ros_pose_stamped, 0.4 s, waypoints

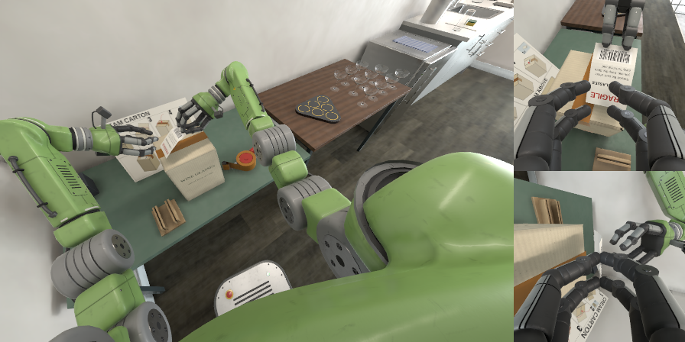R 635 17 367, -19 88 -44, -9 43 90, 0, tips 18 -4 146, 18 7 146, -18 6 146, -18 -6 146. L 620 132 365, 30 -73 -61, -93 -38 0, 22, tips 18 19 147, 18 -19 147, -18 -19 147, -18 19 147. Base. Head -24 55. Camera 102 -28 778, 52 -23 -82, -41 -91 0
right_pose: {position: {x: 0.6348, y: 0.0171, z: 0.3674}, orientation: {x: 0.088, y: -0.843, z: -0.527, w: 0.057}}
right_gripper: {position: 0.0000}
right_thumb: {thumb_x: 0.0183, thumb_y: -0.0044, thumb_z: 0.1456}
right_index: {index_x: 0.0184, index_y: 0.0070, index_z: 0.1459}
right_middle: {middle_x: -0.0184, middle_y: 0.0060, middle_z: 0.1457}
right_ring: {ring_x: -0.0184, ring_y: -0.0056, ring_z: 0.1456}
left_pose: {position: {x: 0.6199, y: 0.1324, z: 0.3650}, orientation: {x: 0.745, y: -0.500, z: 0.366, w: 0.247}}
left_gripper: {position: 0.0219}
left_thumb: {thumb_x: 0.0180, thumb_y: 0.0190, thumb_z: 0.1471}
left_index: {index_x: 0.0184, index_y: -0.0189, index_z: 0.1467}
left_middle: {middle_x: -0.0184, middle_y: -0.0186, middle_z: 0.1467}
left_ring: {ring_x: -0.0184, ring_y: 0.0187, ring_z: 0.1468}
base: {forward: 0.0000, left: 0.0000, turn_left: 0.000}
head: {pan: -0.417, tilt: 0.962}

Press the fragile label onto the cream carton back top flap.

right_pose: {position: {x: 0.6338, y: 0.0198, z: 0.3614}, orientation: {x: 0.090, y: -0.842, z: -0.530, w: 0.055}}
right_gripper: {position: 0.0001}
right_thumb: {thumb_x: 0.0183, thumb_y: 0.0057, thumb_z: 0.1405}
right_index: {index_x: 0.0184, index_y: -0.0087, index_z: 0.1386}
right_middle: {middle_x: -0.0184, middle_y: -0.0078, middle_z: 0.1391}
right_ring: {ring_x: -0.0184, ring_y: 0.0064, ring_z: 0.1403}
left_pose: {position: {x: 0.6199, y: 0.1318, z: 0.3655}, orientation: {x: 0.746, y: -0.499, z: 0.366, w: 0.245}}
left_gripper: {position: 0.0221}
left_index: {index_x: 0.0184, index_y: -0.0192, index_z: 0.1468}
left_middle: {middle_x: -0.0184, middle_y: -0.0189, middle_z: 0.1468}
left_ring: {ring_x: -0.0184, ring_y: 0.0190, ring_z: 0.1469}
base: {forward: 0.0002, left: 0.0002, turn_left: 0.000}
head: {pan: -0.412, tilt: 0.962}
